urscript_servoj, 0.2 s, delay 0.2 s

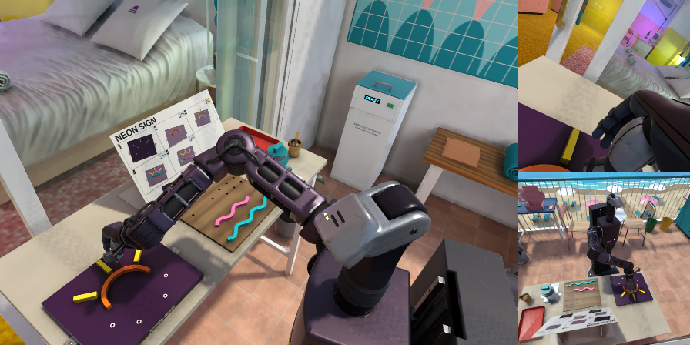R joints 108 23 -123 97 52 -64 119, 607 -63 99, 23 12 -97, 89 -42 16, 20, tips 11 13 105, 18 48 106, 4 44 103, -7 27 56, -16 28 52. Torso joints 625. Base. Camera 139 314 812, 21 -74 -64, -94 -33 8
servoj([1.8879, 0.3979, -2.1414, 1.7007, 0.9054, -1.1244, 2.0785])
rq_move(191)
set_thumb([0.011, 0.013, 0.105])
set_index([0.018, 0.048, 0.106])
set_middle([0.004, 0.044, 0.103])
set_ring([-0.007, 0.027, 0.056])
set_little([-0.016, 0.028, 0.052])
set_torso([0.625])
set_base([0.000, 0.000, 0.0000])

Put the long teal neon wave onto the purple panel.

servoj([1.9719, 0.8563, -2.1845, 2.0672, 0.7219, -1.0253, 1.8112])
rq_move(193)
set_index([0.018, 0.047, 0.106])
set_ring([-0.008, 0.027, 0.057])
set_base([0.000, 0.000, -0.0001])
